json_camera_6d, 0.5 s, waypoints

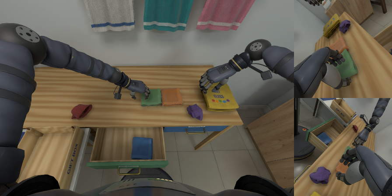R 300 -36 579, 0 58 81, -99 12 -8, 28, tips 15 25 124, 21 68 125, 4 69 125, -12 68 122, -28 71 109. L -41 -3 720, 5 50 86, -100 7 1, 50, tips 15 -15 124, 21 -79 125, 4 -79 126, -13 -79 122, -28 -82 109. Base. Head 0 54. Camera 1464, 0 -58 -81
{"right": {"position": [0.300, -0.036, 0.579], "rotation": [0.145, 0.804, -0.576, -0.989, 0.118, -0.084], "gripper": 0.028, "thumb": [0.015, 0.025, 0.124], "index": [0.021, 0.068, 0.125], "middle": [0.004, 0.069, 0.125], "ring": [-0.012, 0.068, 0.122], "little": [-0.028, 0.071, 0.109]}, "left": {"position": [-0.041, -0.003, 0.720], "rotation": [0.057, 0.861, -0.505, -0.997, 0.073, 0.013], "gripper": 0.050, "thumb": [0.015, -0.015, 0.124], "index": [0.021, -0.079, 0.125], "middle": [0.004, -0.079, 0.126], "ring": [-0.013, -0.079, 0.122], "little": [-0.028, -0.082, 0.109]}, "base": [0.000, 0.000, 0.000], "head": [0.001, 0.949]}

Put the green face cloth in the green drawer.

{"right": {"position": [0.301, -0.036, 0.579], "rotation": [0.145, 0.804, -0.576, -0.989, 0.117, -0.085], "gripper": 0.029, "thumb": [0.015, 0.025, 0.124], "index": [0.021, 0.068, 0.125], "middle": [0.004, 0.068, 0.125], "ring": [-0.012, 0.068, 0.121], "little": [-0.028, 0.070, 0.109]}, "left": {"position": [-0.036, -0.033, 0.745], "rotation": [0.052, 0.884, -0.465, -0.999, 0.046, -0.023], "gripper": 0.050, "thumb": [0.015, -0.014, 0.124], "index": [0.021, -0.080, 0.125], "middle": [0.004, -0.079, 0.126], "ring": [-0.013, -0.080, 0.122], "little": [-0.028, -0.082, 0.109]}, "base": [0.000, 0.000, 0.000], "head": [0.002, 0.948]}
